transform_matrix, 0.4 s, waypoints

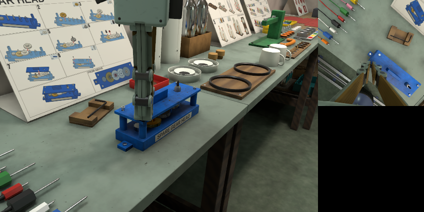R 785 384 92, 0 -1 -100, 53 -85 1, 7. Base. Camera 464 774 331, 53 -73 -42, -80 -60 4
matrix: 0.851 0.525 0.003 0.785 0.525 -0.851 -0.006 0.384 -0.001 0.006 -1.000 0.092; gripper: 0.007
base: 0.000 0.000 0.000

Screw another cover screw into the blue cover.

matrix: 0.995 -0.103 -0.003 0.786 -0.103 -0.995 0.002 0.384 -0.004 -0.002 -1.000 0.092
base: 0.000 -0.001 0.000
